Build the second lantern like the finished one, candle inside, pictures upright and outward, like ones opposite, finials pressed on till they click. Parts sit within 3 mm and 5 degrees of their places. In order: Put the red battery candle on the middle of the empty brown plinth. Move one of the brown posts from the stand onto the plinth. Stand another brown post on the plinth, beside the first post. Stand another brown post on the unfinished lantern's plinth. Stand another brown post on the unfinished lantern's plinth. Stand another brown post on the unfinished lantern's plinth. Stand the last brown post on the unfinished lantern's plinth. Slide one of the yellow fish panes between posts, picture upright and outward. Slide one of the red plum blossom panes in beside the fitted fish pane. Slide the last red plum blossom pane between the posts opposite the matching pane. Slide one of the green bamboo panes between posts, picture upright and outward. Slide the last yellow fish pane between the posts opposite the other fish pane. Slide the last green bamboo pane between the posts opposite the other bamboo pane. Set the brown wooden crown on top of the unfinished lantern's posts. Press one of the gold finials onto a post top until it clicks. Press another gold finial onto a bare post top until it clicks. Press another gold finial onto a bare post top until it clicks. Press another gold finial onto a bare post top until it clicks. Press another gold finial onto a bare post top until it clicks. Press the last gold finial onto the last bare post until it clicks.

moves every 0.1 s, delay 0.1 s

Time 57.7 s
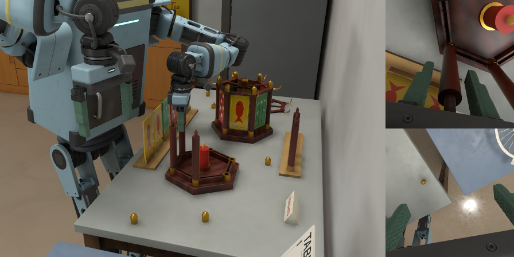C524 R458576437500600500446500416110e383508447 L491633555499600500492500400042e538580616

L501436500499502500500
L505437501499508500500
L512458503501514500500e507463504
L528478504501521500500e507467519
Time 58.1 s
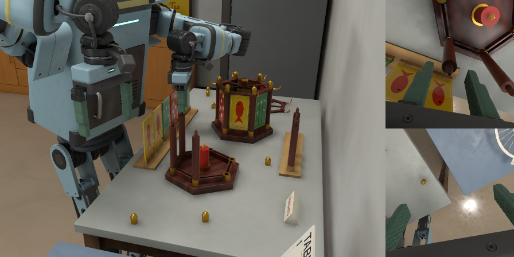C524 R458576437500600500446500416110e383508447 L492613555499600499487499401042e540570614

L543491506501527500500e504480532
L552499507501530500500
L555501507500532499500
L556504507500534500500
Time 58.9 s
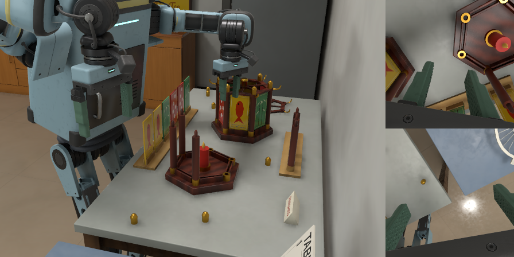C524 R458576437500600500446500416110e383508447 L533609560499600500415499447042e541561637

L559503508500536499500e500495503
L559503507500536499500e501495499
L559503507500536499500e501497494
L557504506500535499500e502498488
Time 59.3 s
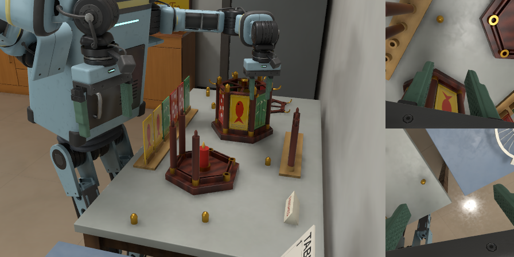C524 R458576437500600500446500416110e383508447 L559611564499600500400499497042e541559638

L557503506500534499500
L550507505500531500500
L539511503500525499500
L525511502500516499500
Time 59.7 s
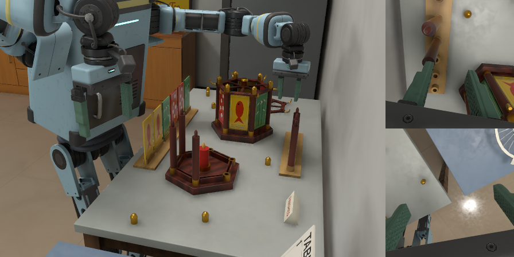C524 R458576437500600500446500416110e383508447 L585614568499600500413499549042e542559630

L511506500500508499500
hold
hold
hold
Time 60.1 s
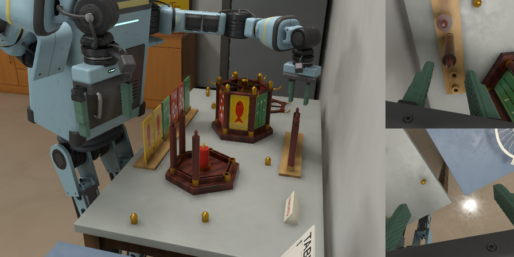C524 R458576437500600500446500416110e383508447 L590616568500600500418500558042e542560628

hold
L500518499
L500534498
L500540499
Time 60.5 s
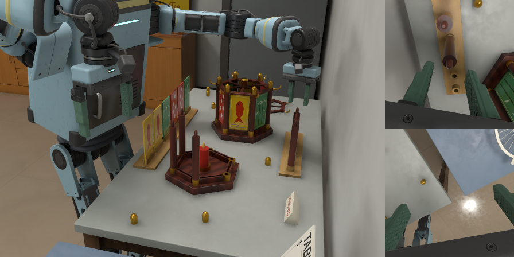C524 R458576437500600500446500416110e383508447 L589618568500600500418500558042e542561628

L501535499
L500530500
L499523500e499507497
L500512500
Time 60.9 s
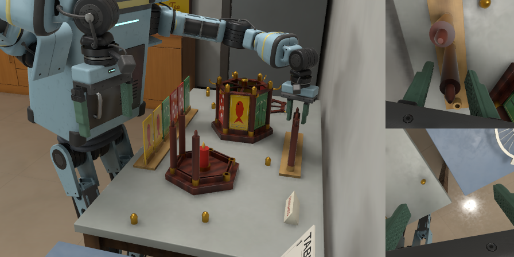C524 R458576437500600500446500416110e383508447 L589634568500600500418500558042e541569626

hold
L500500500
hold
L500500500500500500460
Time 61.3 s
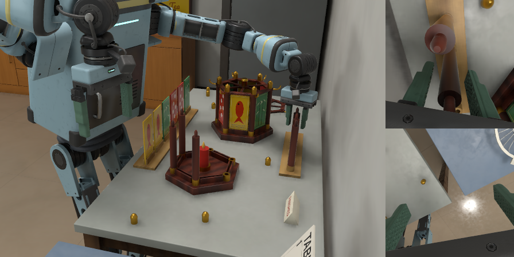C524 R458576437500600500446500416110e383508447 L589637568500600500418500558042e541569626

L500500500500500500460
L500500500500500500466
hold
hold
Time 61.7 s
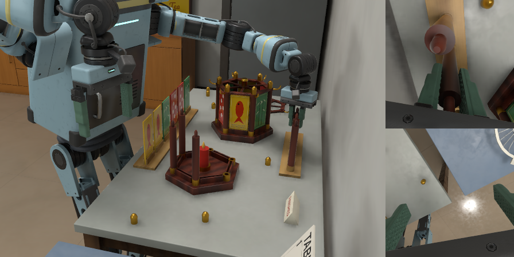C524 R458576437500600500446500416110e383508447 L589637568500600500418500558021e541569626

hold
L500480500
L499460500
L495452499500504500500
L487459497500508500500
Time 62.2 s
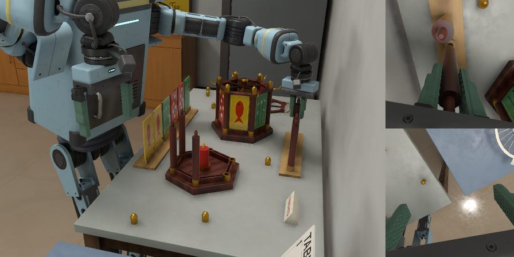C524 R458576437500600500446500416110e383508447 L589626568501600500419500558021e541566627

L475471493500511500500
L462484488500512500500e500492511
L453496483500513500500e500497507
L448503478500515501500e500502500
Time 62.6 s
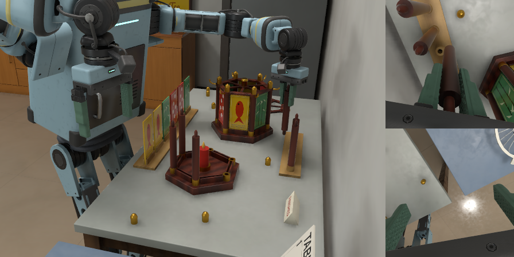C524 R458576437500600500446500416110e383508447 L576615564501600500430501571021e541560632

L448507474500515501500
L450507470500515500500
L452507466500515500500
L454507464500515500500
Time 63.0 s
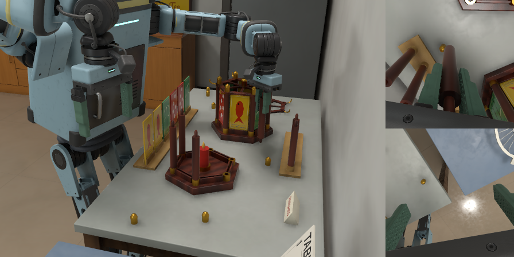C524 R458576437500600500446500416110e383508447 L552618550501600499450501587021e542563626

L456507461500515500500e498504463
L459508458500515500500e496503458
L463507455500514500500e493503454
L467508456500513501500e490505454
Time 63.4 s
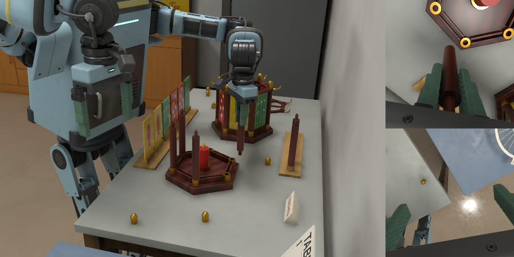C524 R458576437500600500446500416110e383508447 L536621534501600500468501595021e541564613

L475509463500511500500
L483511473499508500500
L491508486499504500500
hold
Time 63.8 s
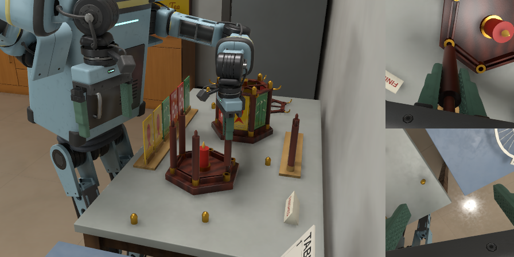C524 R458576437500600500446500416110e383508447 L526626519500600499483501598021e536567595

hold
hold
hold
L501502500
L501504501501500501500
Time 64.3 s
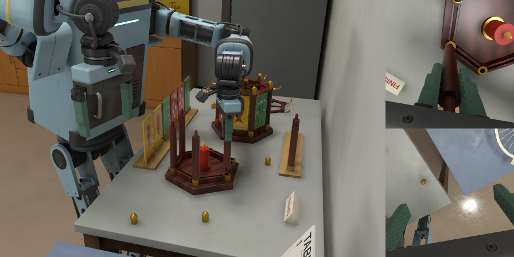C524 R458576437500600500446500416110e383508447 L526626519500600499483501598021e536567596

L501506501
L501506500
L500505500
L500505500
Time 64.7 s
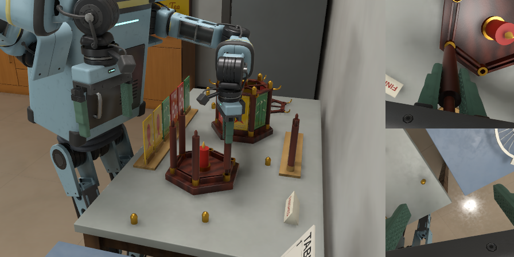C524 R458576437500600500446500416110e383508447 L526628519499600500482500598021e536568595

L500506500
L500506500
L500506500
L500505500
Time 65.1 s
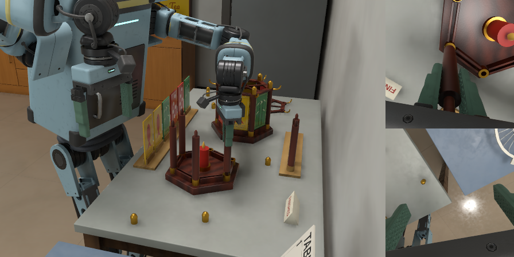C524 R458576437500600500446500416110e383508447 L526630519499600500482500598021e536569595

L500505500
L500506500
L500505500
L500503500
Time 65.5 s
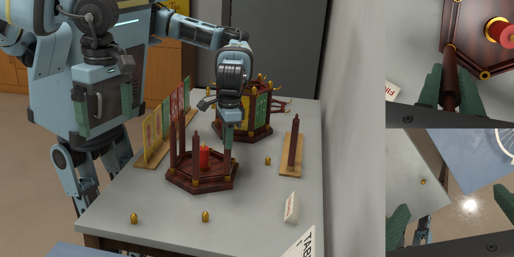C524 R458576437500600500446500416110e383508447 L526633519499600500482500598021e536571595

hold
hold
L500500500500500500521
hold
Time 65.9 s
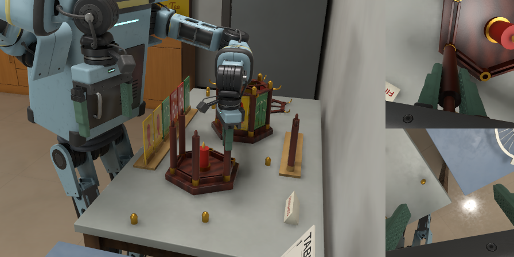C524 R458576437500600500446500416110e383508447 L526633519499600500482500598031e535571595

hold
hold
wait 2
L500465500
L501434501e507465501
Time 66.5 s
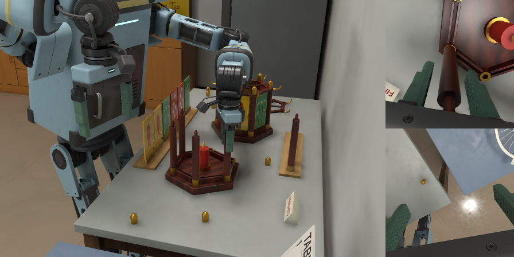C524 R458576437500600500446500416110e383508447 L526633519499600500483500598042e535571595

L504435503500498500500
L509459507500496500500
L523479513500493500500
L536492520500491500500
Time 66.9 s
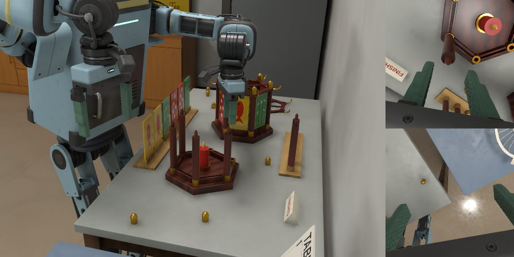C524 R457576437500600500446500416110e383508447 L529609521500600499479501598042e539558599

L544500526500489500500
L549504528500488500500
L551505529500488500500e505499525
L550505529500488500500e504498523
